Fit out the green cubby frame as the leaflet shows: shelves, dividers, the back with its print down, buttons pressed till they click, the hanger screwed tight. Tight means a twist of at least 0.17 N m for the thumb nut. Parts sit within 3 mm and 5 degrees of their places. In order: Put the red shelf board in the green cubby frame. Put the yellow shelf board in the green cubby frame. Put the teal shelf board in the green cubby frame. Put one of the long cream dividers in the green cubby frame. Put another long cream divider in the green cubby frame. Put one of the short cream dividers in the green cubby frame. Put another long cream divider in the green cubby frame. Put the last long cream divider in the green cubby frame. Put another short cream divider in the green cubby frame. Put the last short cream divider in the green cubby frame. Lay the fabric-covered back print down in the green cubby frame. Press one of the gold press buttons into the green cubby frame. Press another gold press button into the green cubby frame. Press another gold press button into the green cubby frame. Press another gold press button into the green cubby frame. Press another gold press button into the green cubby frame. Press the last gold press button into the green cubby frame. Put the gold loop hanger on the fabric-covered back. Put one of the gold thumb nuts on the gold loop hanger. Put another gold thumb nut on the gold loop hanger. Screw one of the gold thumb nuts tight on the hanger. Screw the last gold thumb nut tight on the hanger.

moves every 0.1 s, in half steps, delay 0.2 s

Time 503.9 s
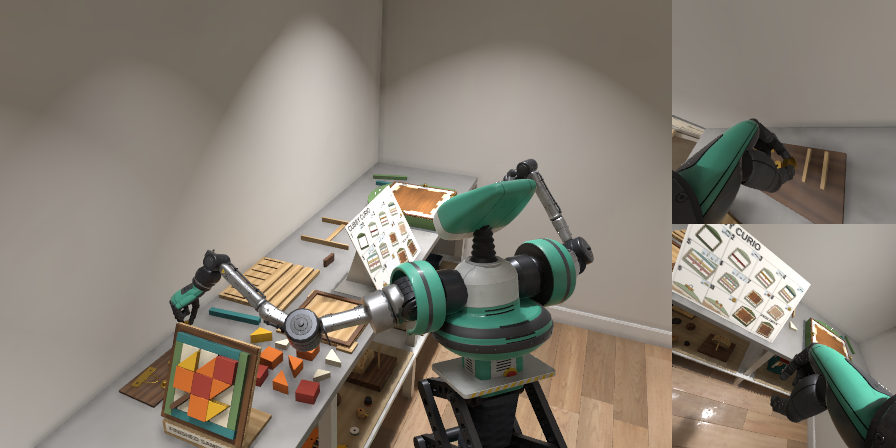C525 R646711715500600500420500560014t515526625i515567626m507543574r490540566l478539559e700724656 L393745597499600499598501520001t515464624i516440626m506455562r490457556l478458551e481722552

R567422519e505434504 L590442552501528498500t502489497i501512496
R565426519e498438506 L589444549501528498500
R558432516e497438503 L589442551499526497500
R544448514e498448499 L589444551499526497500
R530466510e498464499 L589442551501528498500
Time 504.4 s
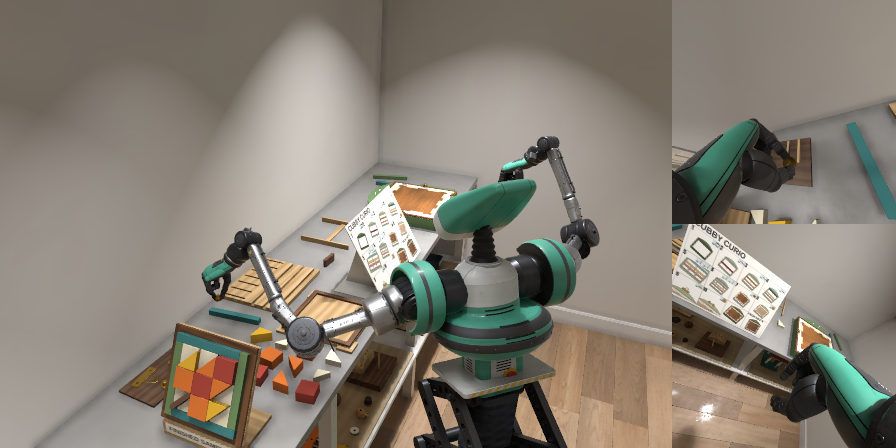C525 R663692720499600499420500560014t515526625i515567626m507543574r490540566l478539559e702707657 L416730611499600500600501497001t516464624i516441625m506455562r490457556l478458551e483726550

R515484505 L590442552501528498500
L590442554501528498500
L588440553501528498500
L588440553501528498500
L589442551501526498500e508360467
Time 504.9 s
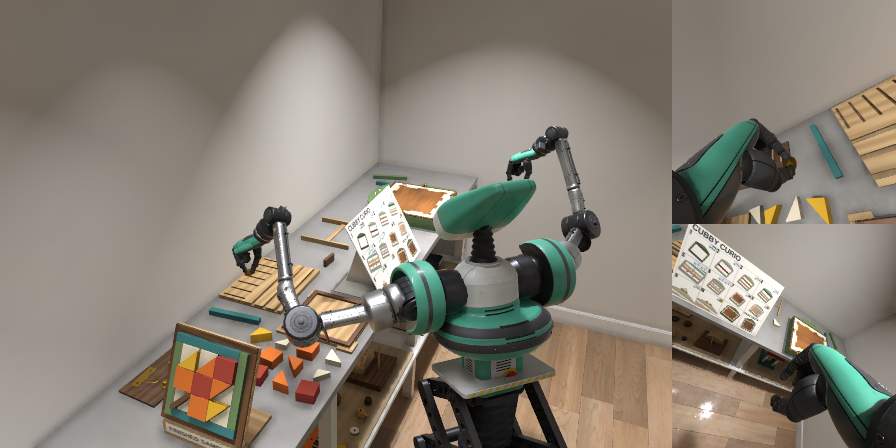C525 R668686722500600499420500560014t515526625i515567626m507543574r490540566l478539559e702699657 L438716624499600499596501474001t516464624i516441625m506455562r490457556l478458551e481718551

L589442550501526498500e522350471
L590442552501528496500
L590442554503528497500
L589442556503528497500
L589442556503526499500
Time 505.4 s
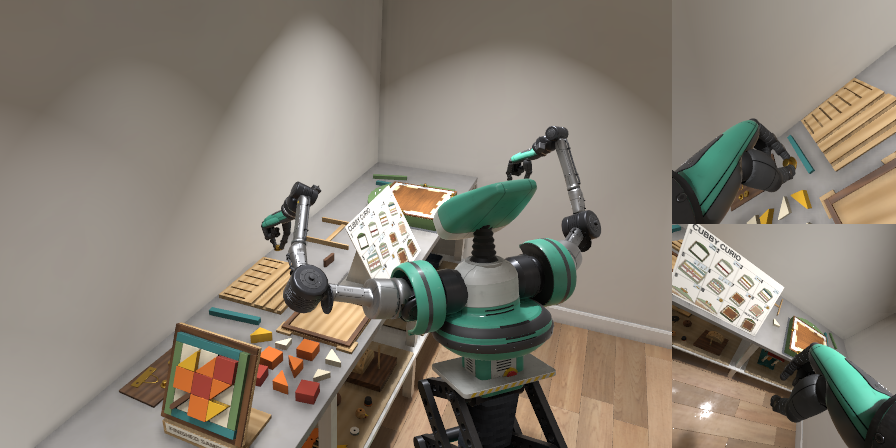C525 R668686722500600500420500560014t515526625i515567626m507543574r490540566l478539559e702699657 L460701637499600498588500452001t516464624i516441625m506455562r490457556l478458551e484686546

L590440554503526499500
L590440554503528499500
L590440554501528496500
L588440553501528496500
L588440553503528499500
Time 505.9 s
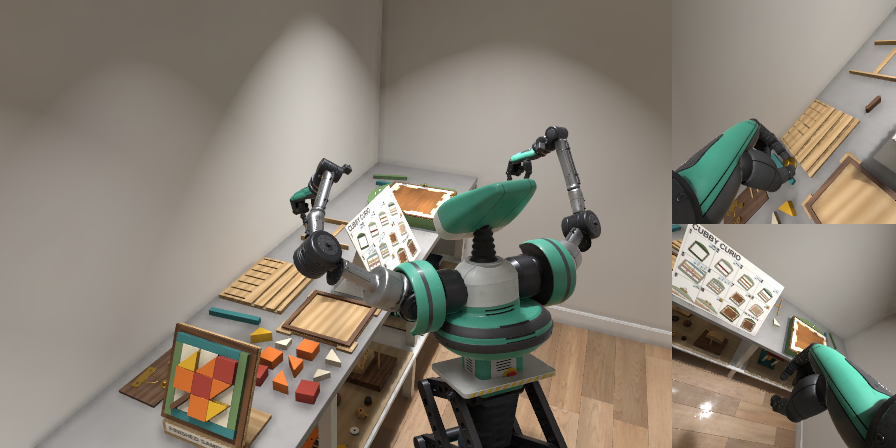C525 R668686722500600500420500560014t515526625i515567626m507543574r490540566l478539559e702699657 L482687651499600499574500433001t516464624i516441625m506455562r490457556l478458551e491666553

L588440553503528499500
L587442551503526499500
L582446547503524499500e532472550
L562458537503518499500e517488545
L540472525501512498500e508496534
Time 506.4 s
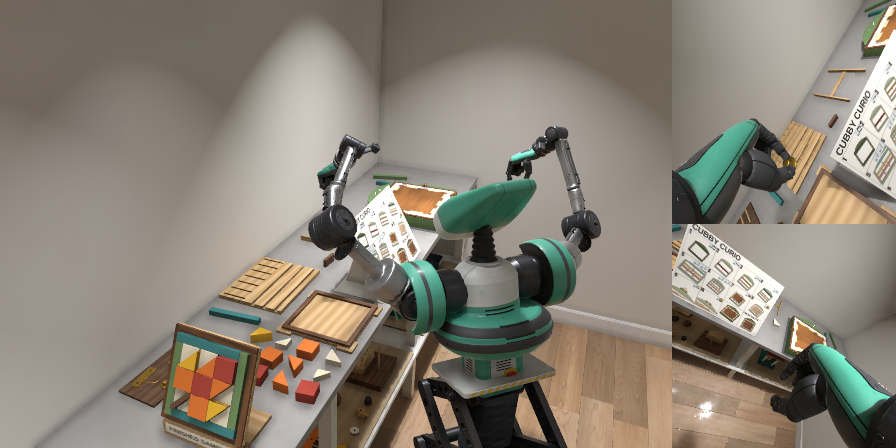C525 R668686722500600500420500560014t515526625i515567626m507543574r490540566l478539559e702699657 L504673665499600499557500418001t516464624i516441625m506455562r490457556l478458551e501653565

L519486512
L508494502
L501498498502502501500
Lt500490497i502512496
hold
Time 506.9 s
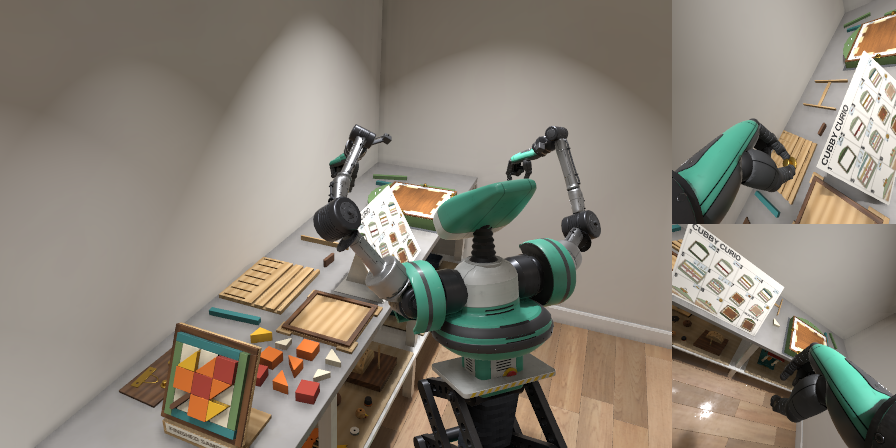C525 R668686722500600500420500560014t515526625i515567626m507543574r490540566l478539559e702699657 L512668669500600499551500414001t516464624i516441625m506455562r490457556l478458551e504651572

B499501503
B497506513
B493512529
B489519545
B485524558
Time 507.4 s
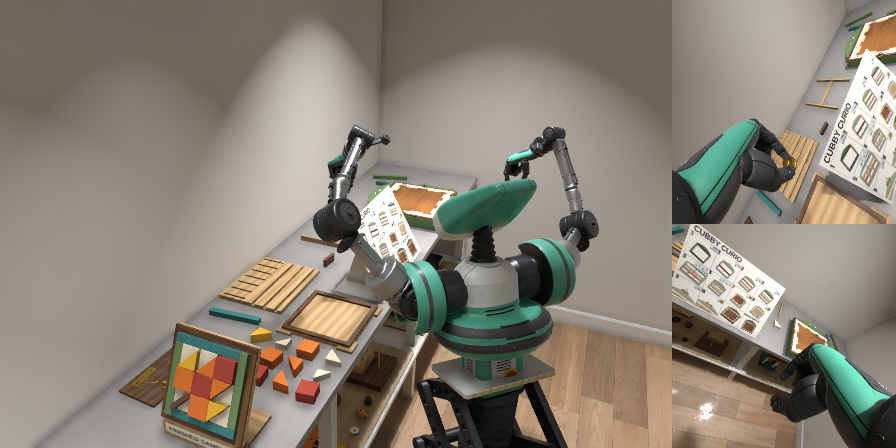C525 R664686723499600499419500558014t515526625i515567626m507543574r490540566l478539559e700699657 L509668666499600500552500414001t515464625i516441625m506455562r490457556l478458551e503651569

L494498493501500498500 B482529568
B480530574
B480531575
B481529571
B483526564
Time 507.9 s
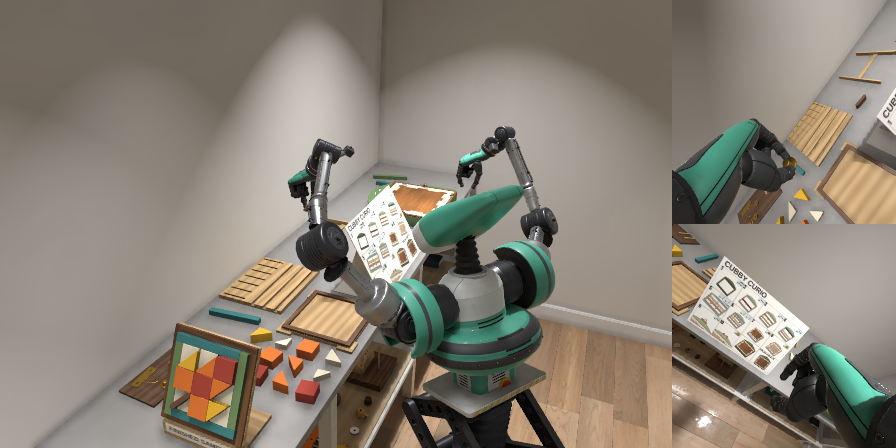C525 R617686717500600499408500539014t515526625i515567626m507543574r490540566l478539559e670699662 L478668628500600500569500428001t515464625i516441625m506455562r490457556l478458551e495651536

B487522554
B491516539
B495509522
B497505512
B499508516
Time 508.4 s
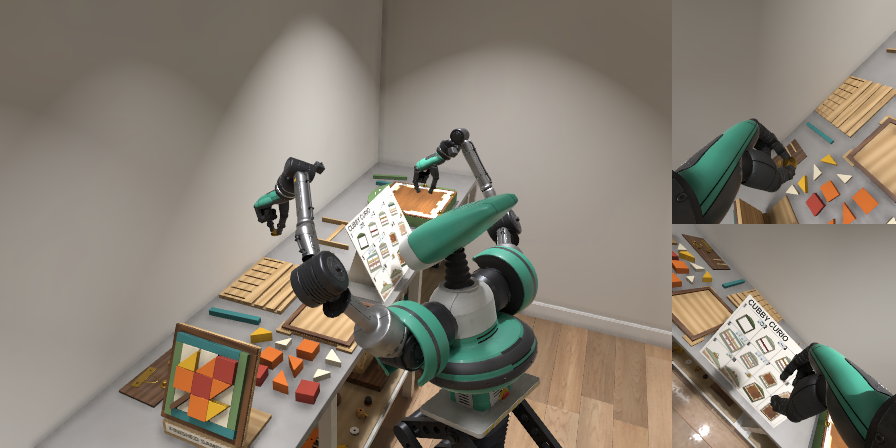C525 R580685705500600500402500521014t515526625i515567626m507543574r490540566l478539559e640699661 L460668591500600500582500442001t515464625i516441625m506455562r490457556l478458551e494651501

B499515530
R493496493501500499500 B498523546
B497529559
B496534568
B495536573
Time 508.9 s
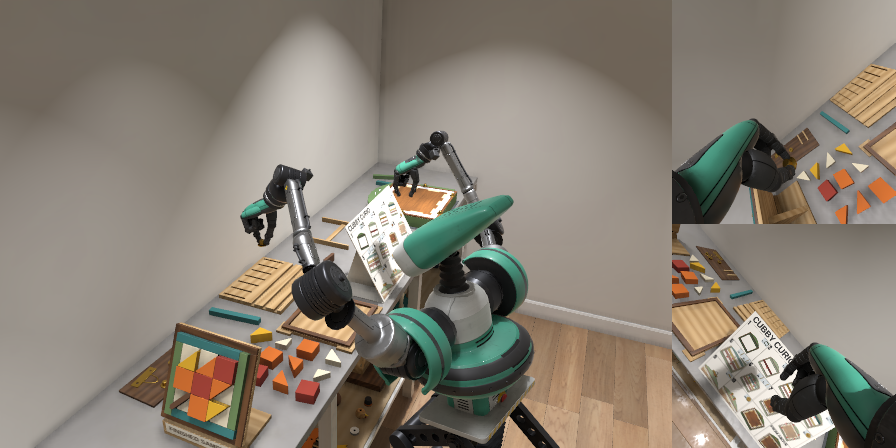C525 R559686698500600499401500511014t515526625i515567626m507543574r490540566l478539559e625699659 L452668573500600499587500451001t515464625i516441625m506455562r490457556l478458551e495651487

B494536574
B495534571
R504498500 B496530564
B497525552
B498518537
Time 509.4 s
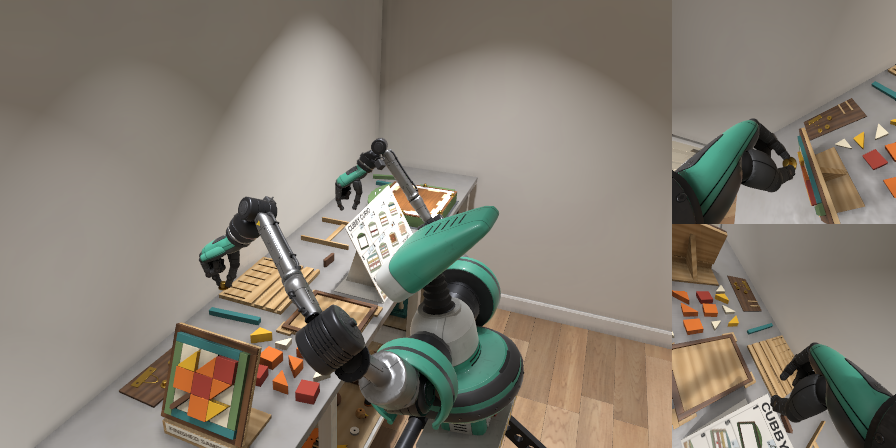C525 R510685668500600500401500486014t515526625i515567626m507543574r490540566l478539559e583699648 L437668520500600500597500474001t515464625i516441625m506455562r490457556l478458551e500651449

B499510520
B500505512
B503508517
B506515532
B508523547
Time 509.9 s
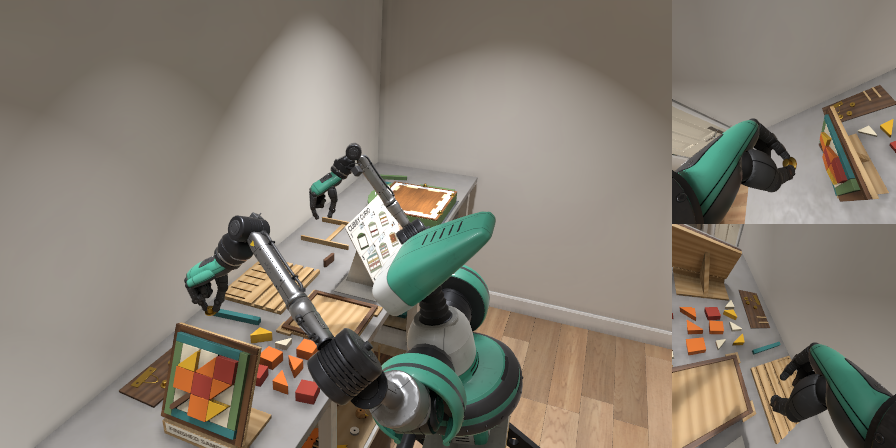C525 R493686654500600500403500476014t515526625i515567626m507543574r490540566l478539559e565699640 L435668500500600500599500484001t515464625i516441625m506455562r490457556l478458551e506651432

B509529560
L497502490 B510533569
B510535574
B510535574
B510533569
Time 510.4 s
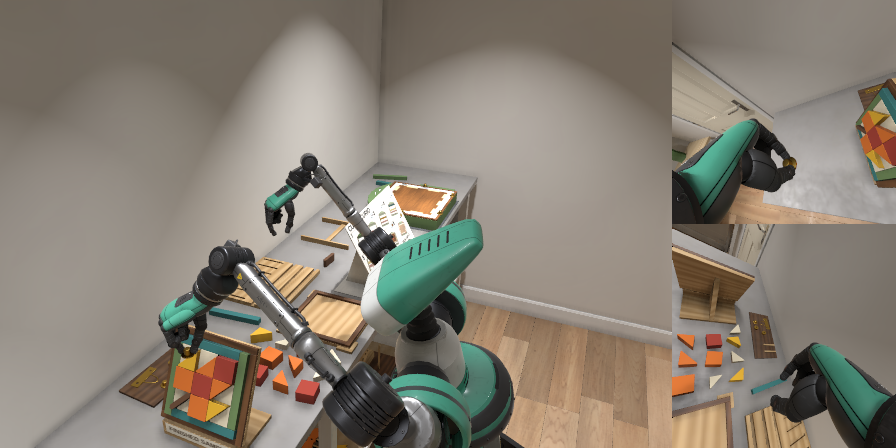C525 R458686623500600500410500457014t515526625i515567626m507543574r490540566l478539559e535699625 L431668460500600500600500504001t515464625i516441625m506455562r490457556l478458551e513651411

B509528561
B508523549
B506516535
B503508518
hold
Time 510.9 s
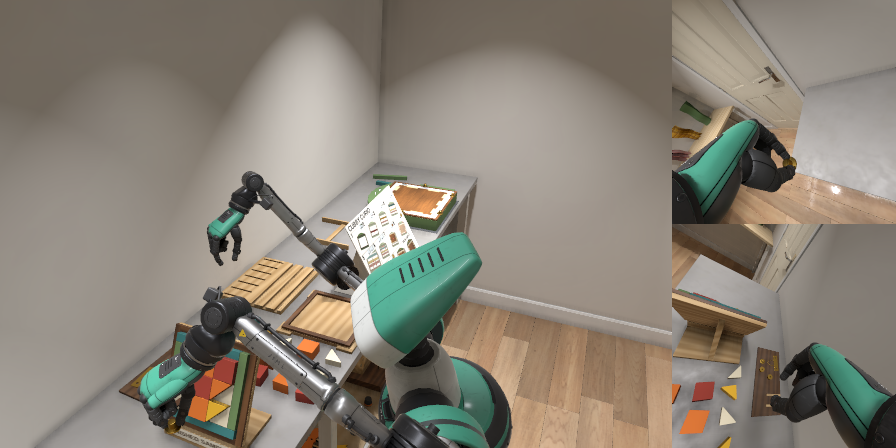C525 R428685582501600501421501439014t515526625i515567626m507543574r490540566l478539559e501699599 L436668417500600500597500525001t515464625i516441625m506455562r490457556l478458551e528651385

hold
hold
hold
hold
hold
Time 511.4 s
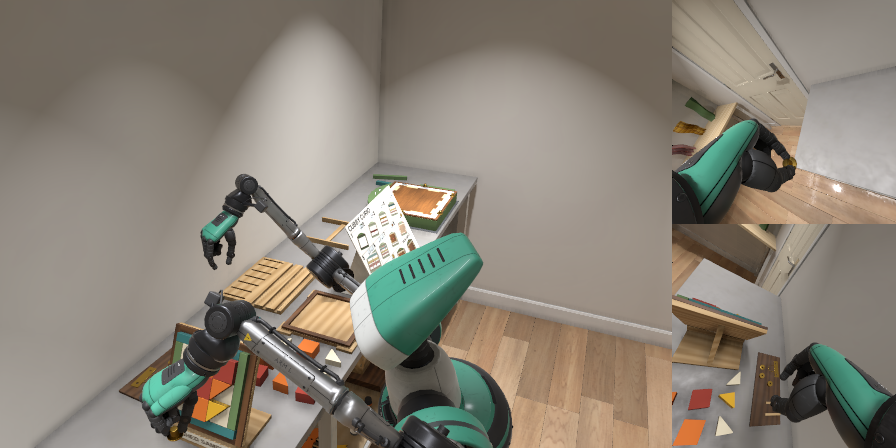C525 R426686579500600500422500438014t515526625i515567626m507543574r490540566l478539559e497699595 L438668415500600500596500527001t515464625i516441625m506455562r490457556l478458551e530651382

hold
R492512498
R480528491
R465552480500498500500
R451570473500496500500
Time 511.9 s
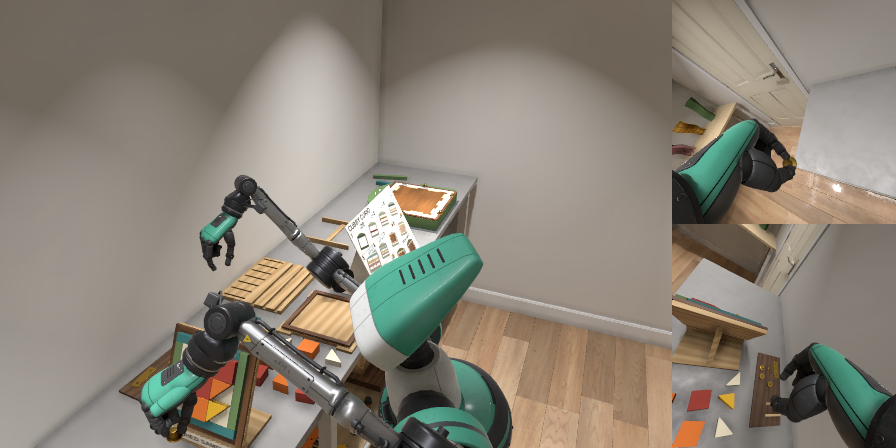C525 R425687578500600500422500438014t515526625i515567626m507543574r490540566l478539559e497700595 L438668415500600500596500527001t515464625i516441625m506455562r490457556l478458551e530651382

R442586469500496500500
R438590468500496500500
R438592468
R438592466498496502500
R438592466
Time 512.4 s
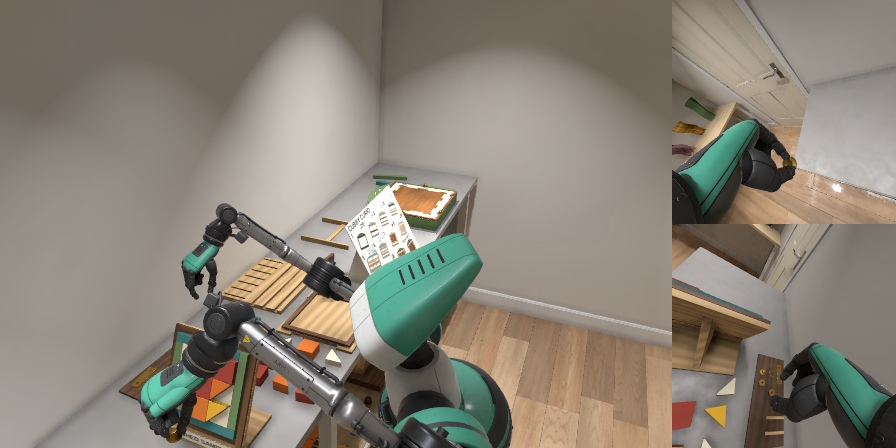C525 R411707571501600500424501435014t515526625i515567626m507543574r490540566l478539559e494707593 L437668414500600500596500527001t515464625i516441625m506455562r490457556l478458551e530651382

R438592466500496502500
R438590466e474522470
R438590468500496502500
R438590468500496502500
R442592469
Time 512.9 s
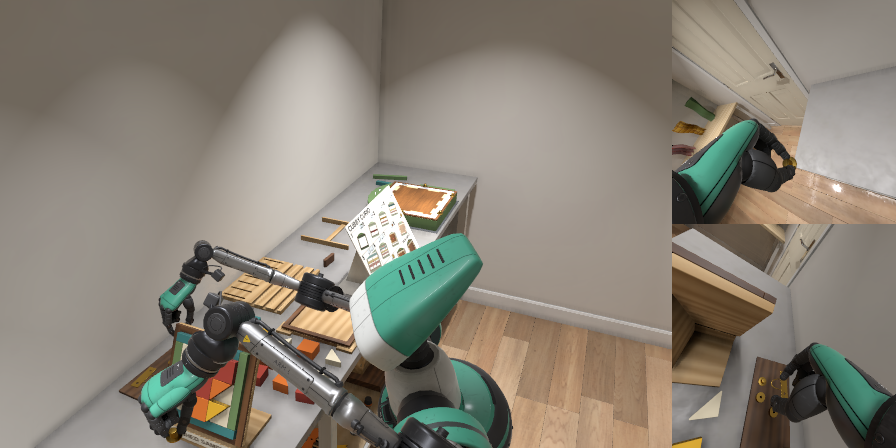C525 R395730563501600500426501433014t515526625i515567626m507543574r490540566l478539559e488714586 L437668414500600500596500527001t515464625i516441625m506455562r490457556l478458551e530651382

R451588473500498502500
R463580482
R478562491
R492540496
R500520500
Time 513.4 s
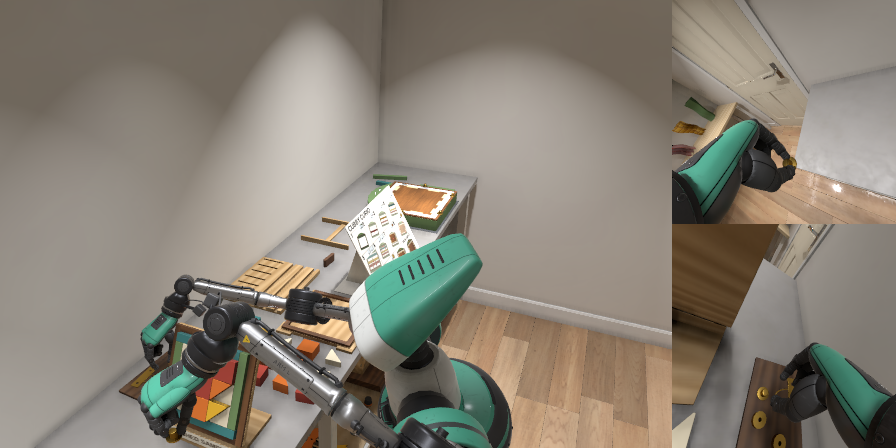C525 R383752556501600500428500431014t515526625i515567626m507543574r490540566l478539559e480719575 L437668414500600500596500527001t515464625i516441625m506455562r490457556l478458551e530651382

hold
hold
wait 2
R500512500
R498526500500498500500
R498540500
